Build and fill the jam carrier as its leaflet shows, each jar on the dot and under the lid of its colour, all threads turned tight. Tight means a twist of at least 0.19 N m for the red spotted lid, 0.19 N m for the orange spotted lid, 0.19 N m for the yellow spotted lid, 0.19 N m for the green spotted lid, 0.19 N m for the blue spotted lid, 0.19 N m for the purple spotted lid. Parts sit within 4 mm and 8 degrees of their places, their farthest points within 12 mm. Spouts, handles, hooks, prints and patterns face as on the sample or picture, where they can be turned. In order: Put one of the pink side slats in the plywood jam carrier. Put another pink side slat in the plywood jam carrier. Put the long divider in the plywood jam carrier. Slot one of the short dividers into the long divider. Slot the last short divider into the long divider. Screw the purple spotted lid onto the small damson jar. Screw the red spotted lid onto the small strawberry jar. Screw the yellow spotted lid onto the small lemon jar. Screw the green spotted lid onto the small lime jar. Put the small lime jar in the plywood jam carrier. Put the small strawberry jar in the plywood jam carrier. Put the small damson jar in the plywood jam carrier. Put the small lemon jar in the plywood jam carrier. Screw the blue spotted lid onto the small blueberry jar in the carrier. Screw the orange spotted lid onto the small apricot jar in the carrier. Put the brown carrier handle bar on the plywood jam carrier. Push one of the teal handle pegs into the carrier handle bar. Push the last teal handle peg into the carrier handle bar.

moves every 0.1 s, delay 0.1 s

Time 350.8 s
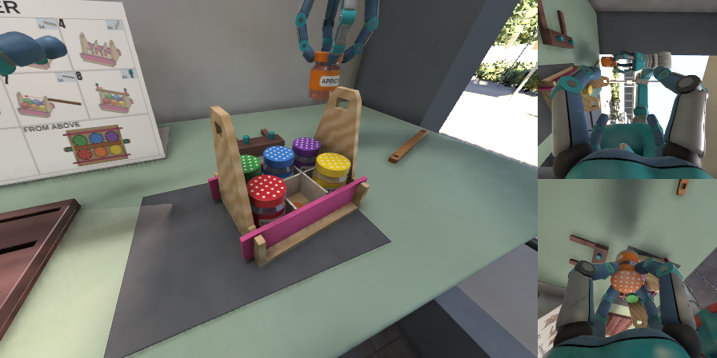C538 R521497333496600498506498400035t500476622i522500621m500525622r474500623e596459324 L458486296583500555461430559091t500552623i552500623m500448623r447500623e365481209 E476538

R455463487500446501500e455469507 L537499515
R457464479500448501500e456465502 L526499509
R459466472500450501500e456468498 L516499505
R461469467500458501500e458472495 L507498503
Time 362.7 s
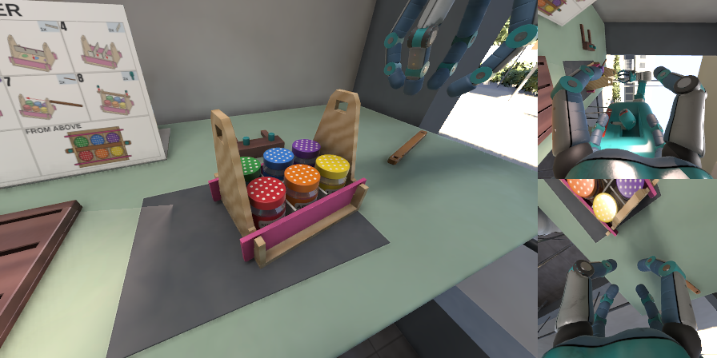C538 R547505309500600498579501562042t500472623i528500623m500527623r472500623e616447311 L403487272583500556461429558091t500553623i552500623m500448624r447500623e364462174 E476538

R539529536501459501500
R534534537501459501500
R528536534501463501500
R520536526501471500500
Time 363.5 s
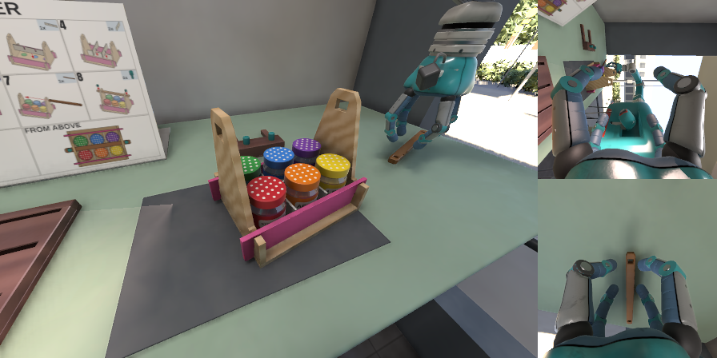C538 R567532332500600500506500600042t500472623i528500623m500527623r472500623e628453301 L403487272583500556461429558091t500553623i552500623m500448624r447500623e364461174 E476538

hold
R500499499
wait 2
R500500500
R499502501
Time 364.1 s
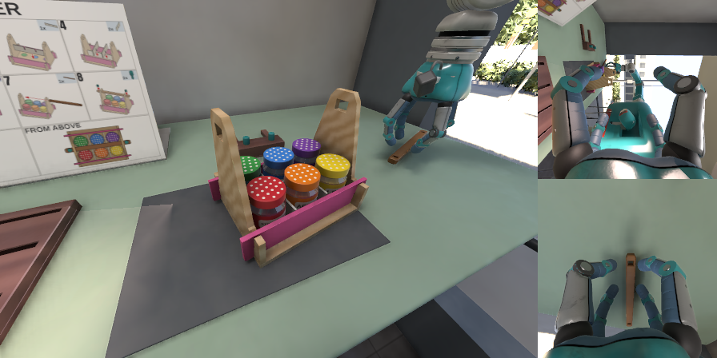C538 R567533332500600501506499600042t500472623i528500623m500527623r472500623e627453301 L403487272583500556461429558091t500553623i552500623m500448624r447500623e364462174 E476538

R499505501
R500508501499501500500
R500510501
R500511501
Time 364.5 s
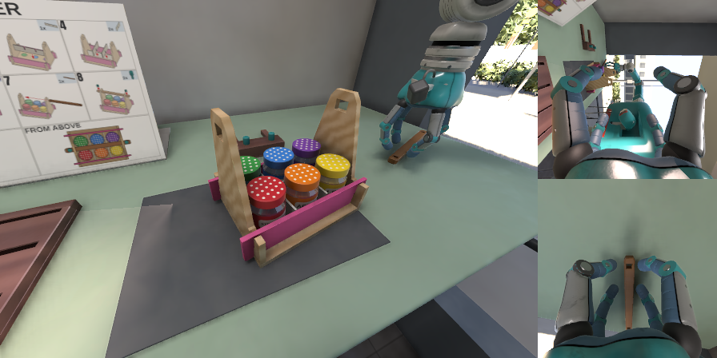C538 R567536332500600500507500600042t500472623i528500623m500527623r472500623e627455302 L403487272583500556461429558091t500553623i552500623m500448624r447500623e364462174 E476538

R500511500
R500509500t500504500i496500500m500497500r504500500
R500505500t500505500i495500500m500496500
R500503499t500505500i495500500m500496500r505500500
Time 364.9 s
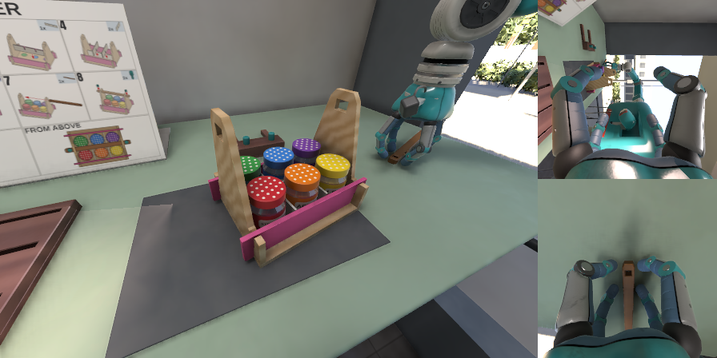C538 R567541333500600499507501600039t500474623i526500623m500526623r474500623e626458303 L403487272583500556461429558091t500553623i552500623m500448624r447500623e364462174 E476538

R500501499t500505500i495500500m500496500r505500500
Rt500505500i495500500m500496500r505500500
Rt500505500i495500500m500496500r505500500
Rt500505500i494500500m500496500r505500500
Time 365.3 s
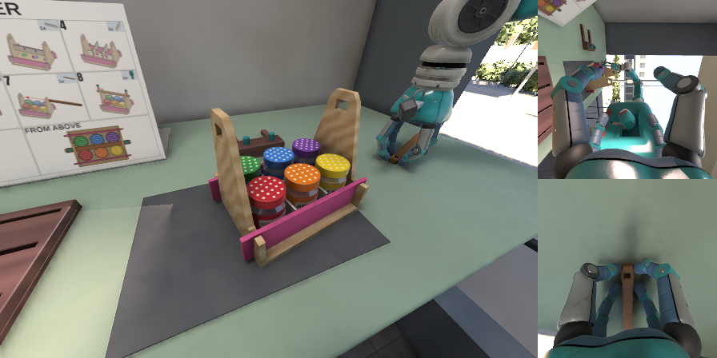C538 R567542333500600500507500600028t500480623i520500624m500521623r480500623e626458304 L403487272583500556461429558091t500553623i552500623m500448624r447500623e364462174 E476538

Rt500499500i499500500m500498500r505500500
Rt500507497i489500495m500491496r509500496
Rt500521488i471500482m500472484r527500483
Rt500531478i459500465m500460468r539500466
Rt500532475i458500460m500459463r540500462
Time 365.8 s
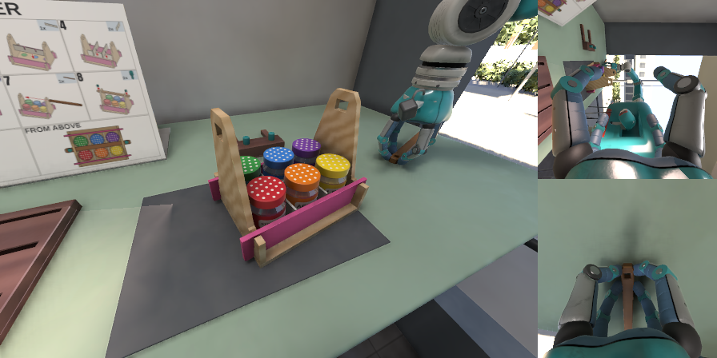C538 R567542333500600500507500600021t500483622i517500623m500518622r484500622e626458304 L403487272583500556461429558091t500553623i552500623m500448624r447500623e364462174 E476538

Ri459500461
R500496500t500530477r539500463
R500493500i459500462
R500489500500502500500
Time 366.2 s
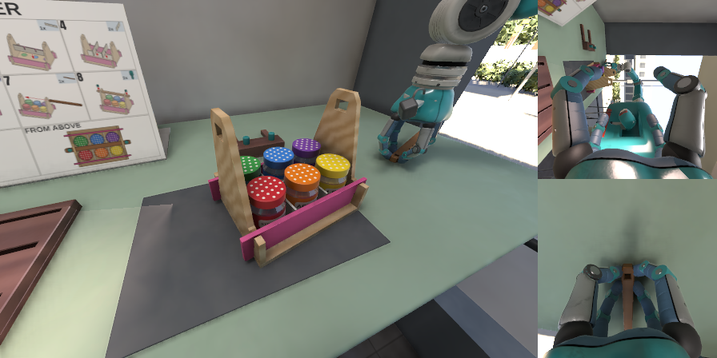C538 R567541333500600500507501600020t500485622i517500622m500517622r484500622e626458304 L403487272583500556461429558091t500553623i552500623m500448624r447500623e364462174 E476538

R501484500500506500500
R501478501500513500500
R502474502501521500500
R505470503500530500500
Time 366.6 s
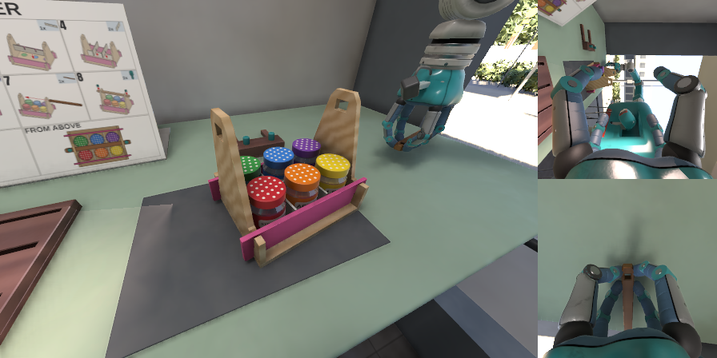C538 R567532333500600500525500597020t500485622i517500622m500517622r484500622e627454301 L403487272583500556461429558091t500553623i552500623m500448624r447500623e364462174 E476538

R508466505500539500500
R510466508500546499500
R512467510500551499500
R513470512500553499500
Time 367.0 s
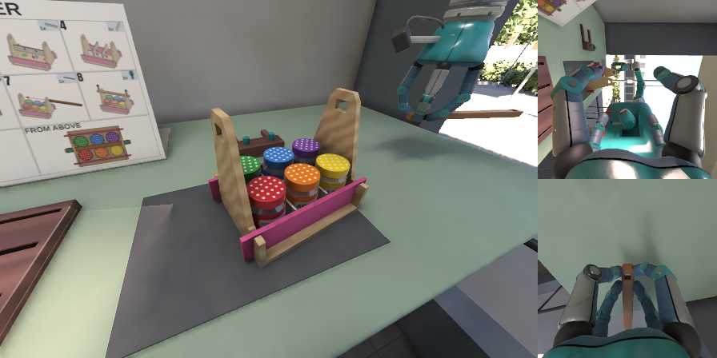C538 R571520336500600500574500568020t500485622i517500622m500517622r484500622e629449298 L403487272583500556461429558091t500553623i552500623m500448624r447500623e364462174 E476538

R514474512501554500500
R513479511501554500500
R512482510500553499500
R509485508500553499500
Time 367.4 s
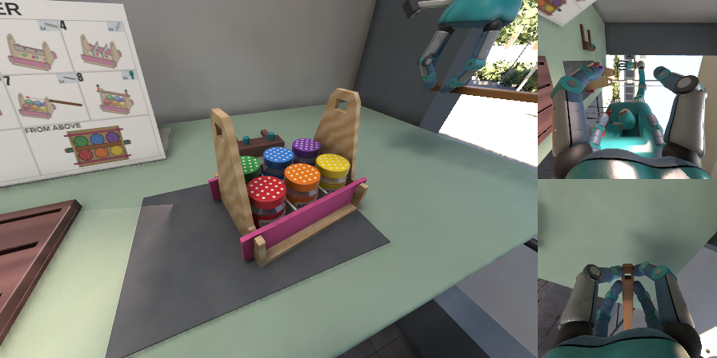C538 R576509341499600501600501494020t500485622i517500622m500517622r484500622e631445294 L403487272583500556461429558091t500553623i552500623m500448624r447500623e364462174 E476538

R506488507500553499500
R503492504500554499500
R499496501501553500500e498496501
R494500498501553499500
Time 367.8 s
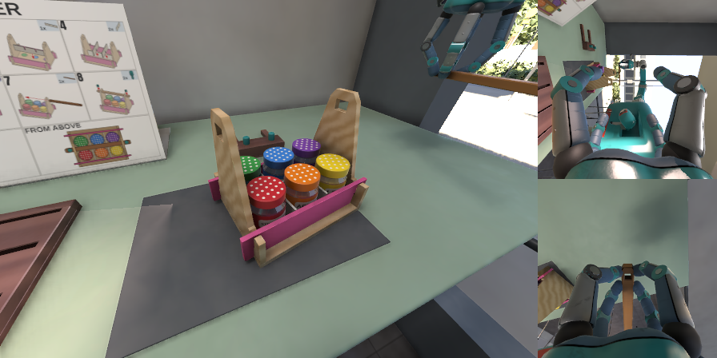C538 R578505343500600500564500424020t500485622i517500622m500517622r484500622e630444294 L403487272583500556461429558091t500553623i552500623m500448624r447500623e364462174 E476538

R489502495500551499500
R486506492500544500500
R486507491500536500500
R488506492500527500500
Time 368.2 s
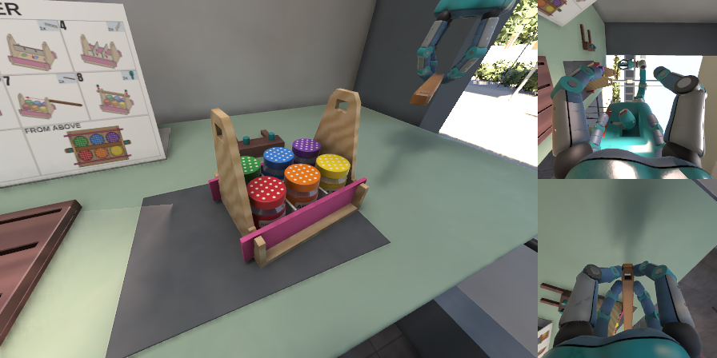C538 R574508341501600500500500400020t500485622i517500622m500517622r484500622e629444296 L403487272583500556461429558091t500553623i552500623m500448624r447500623e364462174 E476538

R490504494500518500500
R492503495500509500500
R495501497500503500500
R498500498
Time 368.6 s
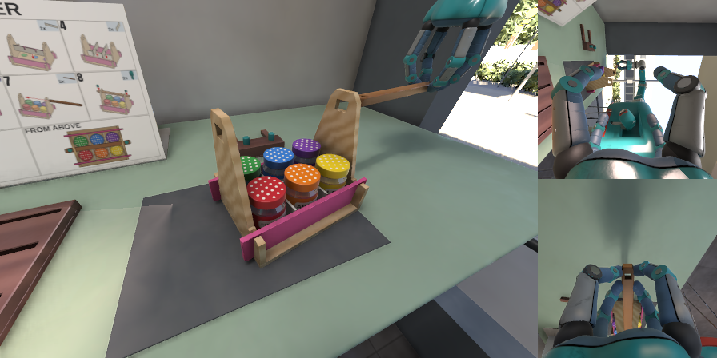C538 R569510339501600500477500403020t500485622i517500622m500517622r484500622e628446298 L403487272583500556461429558091t500553623i552500623m500448624r447500623e364462174 E476538

hold
hold
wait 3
R499499499500501500500
R497499498501501500500
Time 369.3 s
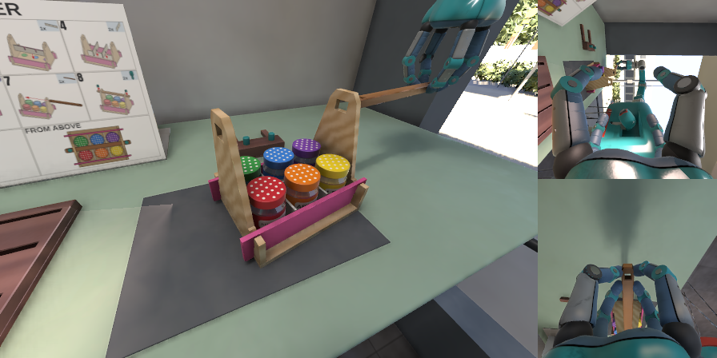C538 R569510339501600500476500403020t500485622i517500622m500517622r484500622e628446298 L403487272583500556461429558091t500553623i552500623m500448624r447500623e364462174 E476538

R494498496
R492498495
R490498494
R485499491
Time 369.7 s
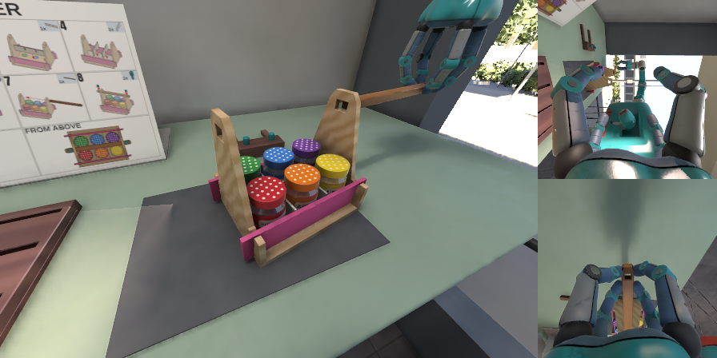C538 R566510337501600501476501403020t500485622i517500622m500517622r484500622e627446299 L403487272583500556461429558091t500553623i552500623m500448624r447500623e364462174 E476538

R479499487
R472499483
R468498479
R466498478e479504521
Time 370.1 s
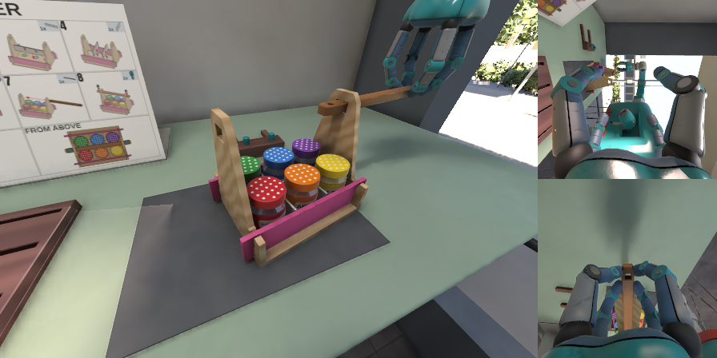C538 R556510331501600501476501403020t500485622i517500622m500517622r484500622e624448304 L403487272583500556461429558091t500553623i552500623m500448624r447500623e364462174 E476538

R464499478
R465499479
R468499480
R476499484t500529478m501460463
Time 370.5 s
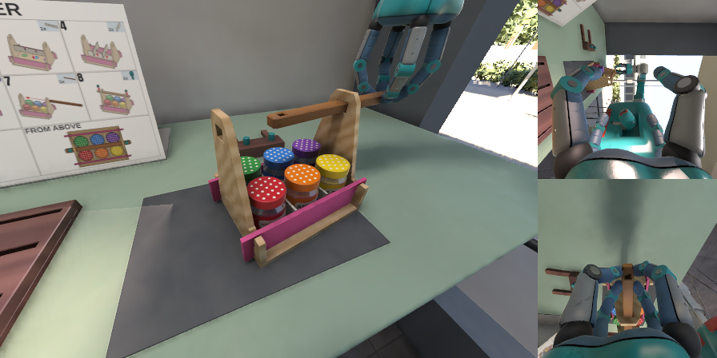C538 R541510322501600501476501403020t500485622i517500622m500517622r484500622e613451314 L403487272583500556461429558091t500553623i552500623m500448624r447500623e364462174 E476538

R484499490
R493498495
hold
Rm501460463
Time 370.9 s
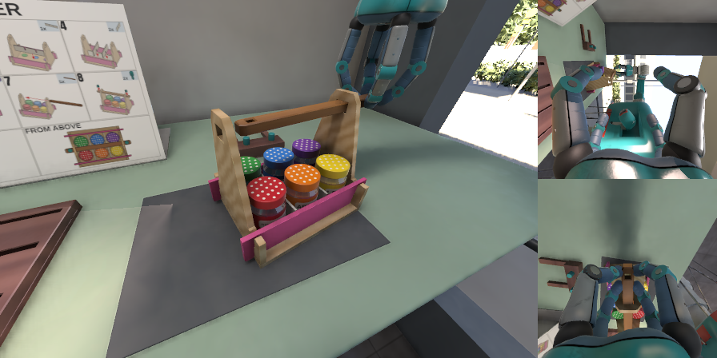C538 R535510318501600501476501403020t500484622i517500622m500517622r484500622e606453319 L403487272583500556460429558091t500553623i552500623m500448624r447500623e364462174 E476538

Rm501460463
Rm501460463
Rm501460463
R500499499m501460463
Rm501460463
R499499499m501460463
R498499498m501460463
R496499497m501460463
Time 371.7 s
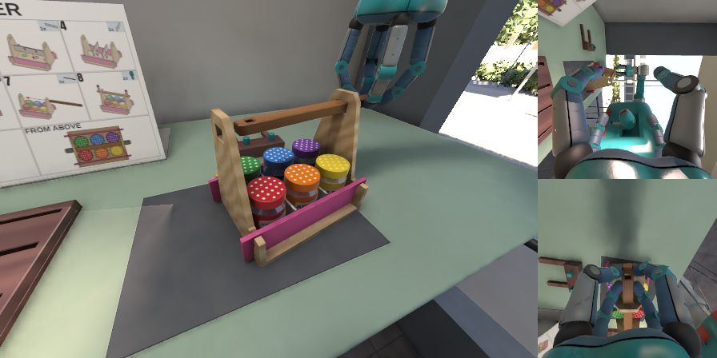C538 R534510318501600501476501403020t500484622i517500622m500517622r484500622e606453319 L403487272583500556461429558091t500553623i552500623m500448624r447500623e364462174 E476538

R495499496m501460463
R494499496m502460463
R495499496m502460463
R497499498m502460463
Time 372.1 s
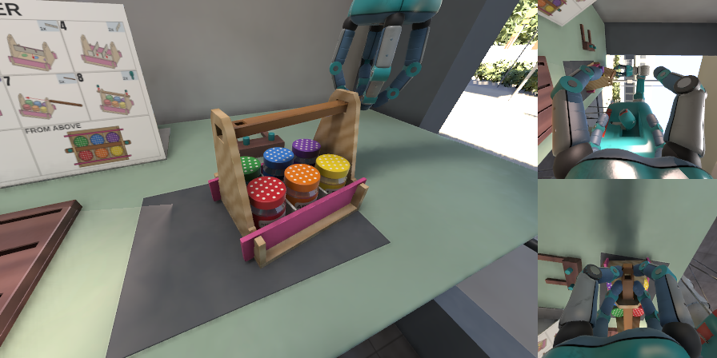C538 R532510316501600501476501403020t500484622i517500622m500517622r484500622e604453320 L403487272583500556461429558091t500553623i552500623m500448624r447500623e364462174 E476538

Rm502460463
R500498499m502460463
Rm502460463
Rm502460463
Rm502460463
Rm502460463
Rt500523485i466500474m502466474r533500475
Rt500508496i486500494m501487494r513500494
Rt500499500i501500500m500501500r499500500
Rt500498500i502500500m500502500r498500500
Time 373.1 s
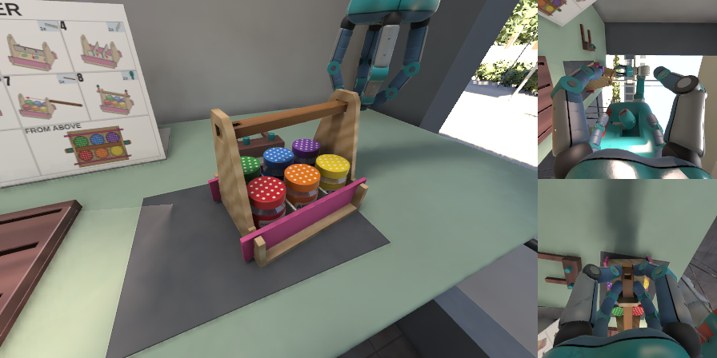C538 R532510316501600501476501403022t500483622i518500623m500518622r483500622e603453321 L403487272583500556461429558091t500553623i552500623m500448624r447500623e364462174 E476538

Rt500498500i502500500m500502500r498500500
Rt500497500i503500500m500503500r497500500
Rt500494500i506500500m500506500r493500500
Rt500493500i507500499m500507500r492500500
Ri505500500m500504501
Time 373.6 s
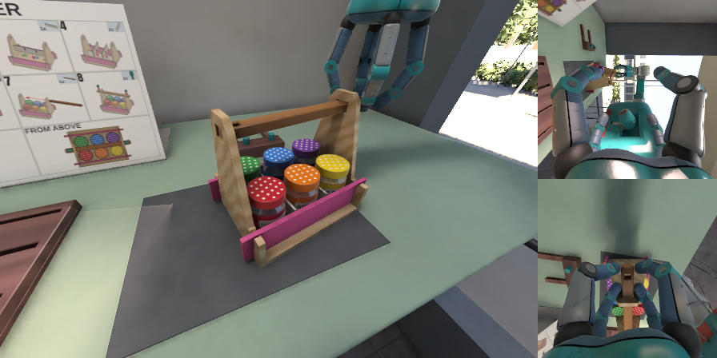C538 R532510316501600501476501403033t500477622i523500623m500524622r478500622e603453321 L403487272583500556461429558091t500553623i552500623m500448624r447500623e364462174 E476538

Rt500498501i502500501r498500501
R501499500i500500501
R504499502
R509499505
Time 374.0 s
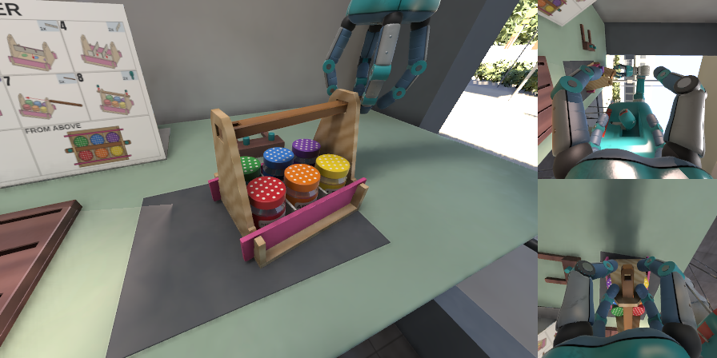C538 R532510316501600501476501403040t500474623i526500623m500527623r474500623e604453320 L403487272583500556460429558091t500553623i552500623m500448624r447500623e364462174 E476538

R516499508
R520499510t500505500i495500500m500495500r505500500
R519498510t500506500i494500500
R514498507t500506500i494500500m500494500r506500500
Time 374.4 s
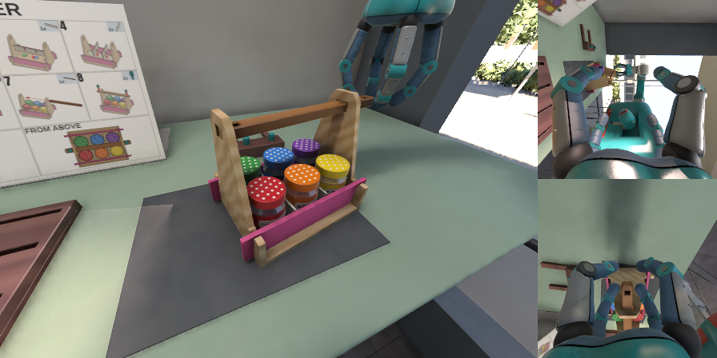C538 R539510320501600501476501403035t500476623i524500624m500525623r476500623e609452317 L403487272583500556461429558091t500553623i552500623m500448624r447500623e364462174 E476538

R508499504t500506500i494500500m500494500r506500500
Rt500506500i494500500m500494500r506500500
R500499499t500506500i494500500m500494500r506500500
R498499498t500506500i494500500m500494500r506500500
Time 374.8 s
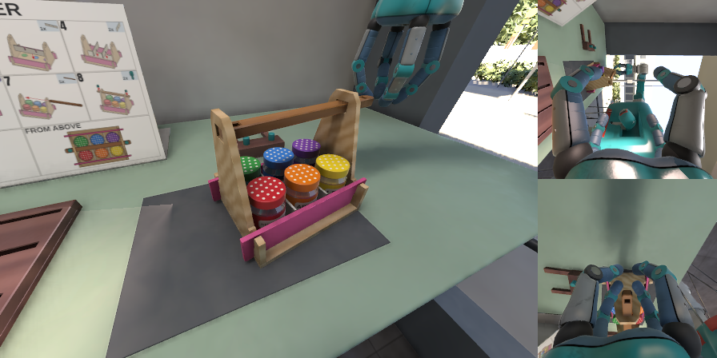C538 R542510322501600501476501403021t500484624i517500624m500518624r483500624e613452314 L403487272583500556461429558091t500553623i552500623m500448624r447500623e364462174 E476538

R496499497t500506500i494500500m500494500r506500500
R494499496t500506499i493500499m500494499r506500499
R492498495t500506499i493500499m500494499r506500499
R492498494t500505500i494500500m500494500r506500500
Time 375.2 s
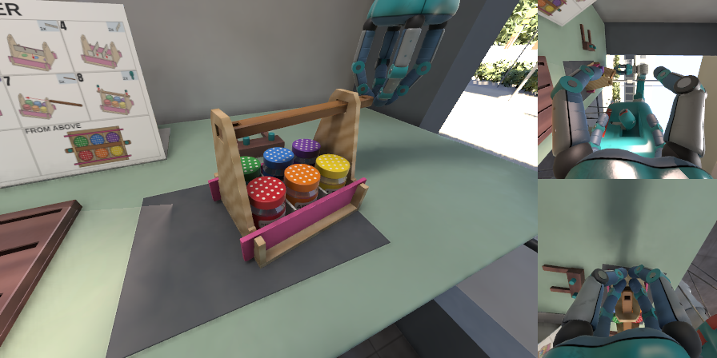C538 R540510321501600501476501403007t500491623i510500624m500511623r489500623e611452315 L403487272583500556461429558091t500553623i552500623m500448624r447500623e364462174 E476538

R492499494t500504500i494500500m500495500r505500500
R492499495t500504499i494500499m500494499r506500499
R492499495t500504498i494500497m500495498r506500497
R493499495t500506497i491500495m500492496r508500496e492497504
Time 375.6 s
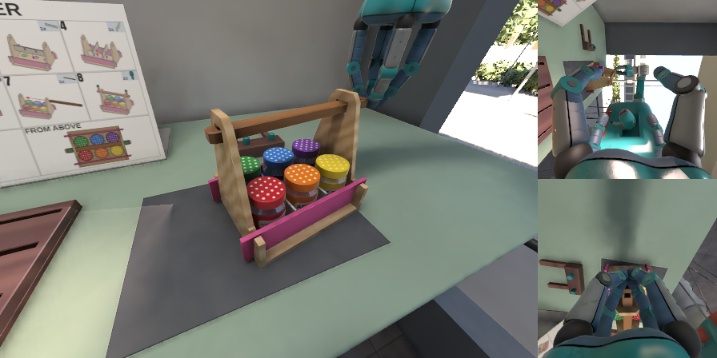C538 R536510318501600501476501403001t500493624i508500625m500508624r492500625e608453318 L403487272583500556461429558091t500553623i552500623m500448624r447500623e364462174 E476538

R495499496r508500496e493498503
R497498497r508500496
R499499498
hold
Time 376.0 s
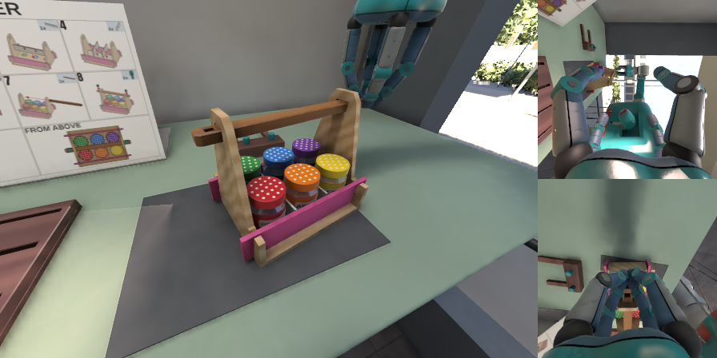C538 R534510317501600501476501403000t500494624i507500625m500507624r493500624e605452319 L403487272583500556461429558091t500553623i552500623m500448624r447500623e364462174 E476538

hold
R504496502i492500496r507500496
R506494506t500505497
R500490511
R490488517i493500496m500494496
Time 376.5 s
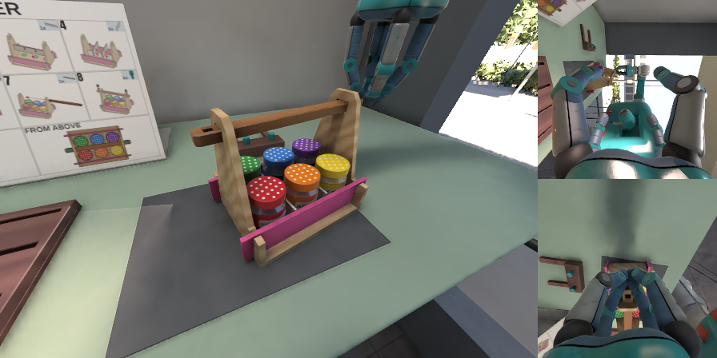C538 R535509318501600501476501403000t500494624i507500625m500507624r493500624e607452318 L403487272583500556461429558091t500553623i552500623m500448624r447500623e364462174 E476538

R474492524t500500498i498500497m500498497r502500497
R462498529t500491499i507500499m500507499r493500499
R457509530t500486500i513500500m500512500r487500500
R457519528t500488500i513500500m500512500
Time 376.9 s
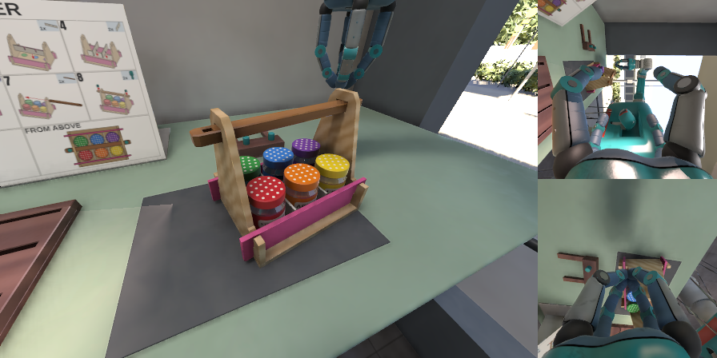C538 R525506328501600500476501403004t500491623i509500623m500509623r491500623e597453324 L403487272583500556461429558091t500553623i552500623m500448624r447500623e364462174 E476538

R460528524i509500500
R466532520i504500500
R475531514
R484527509500500501500
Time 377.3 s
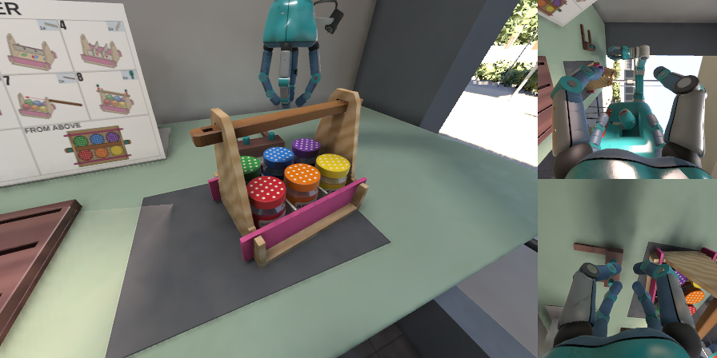C538 R508518339501600500476500403027t500479623i520500623m500520623r480500624e578462329 L403487272583500556460429558091t500553623i552500623m500448624r447500623e364461174 E476538

R493519504i499500500
R498511500
R500505499
hold
